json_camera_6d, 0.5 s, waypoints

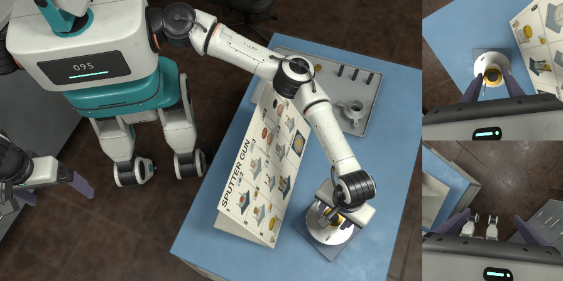R -349 129 844, 12 43 89, -99 13 6, 128. L 333 210 994, 11 43 90, -76 -54 36, 58. Base. Camera 1127, -12 -43 -89
{"right": {"position": [-0.349, 0.129, 0.844], "rotation": [0.091, 0.891, -0.445, -0.989, 0.133, 0.064], "gripper": 0.128}, "left": {"position": [0.333, 0.210, 0.994], "rotation": [-0.641, 0.720, -0.266, -0.759, -0.544, 0.358], "gripper": 0.058}, "base": [0.000, 0.000, 0.000]}

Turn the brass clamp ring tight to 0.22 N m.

{"right": {"position": [-0.349, 0.129, 0.844], "rotation": [0.091, 0.891, -0.445, -0.989, 0.133, 0.064], "gripper": 0.128}, "left": {"position": [0.332, 0.210, 0.994], "rotation": [0.449, 0.779, -0.437, -0.886, 0.450, -0.108], "gripper": 0.058}, "base": [0.000, 0.000, 0.000]}
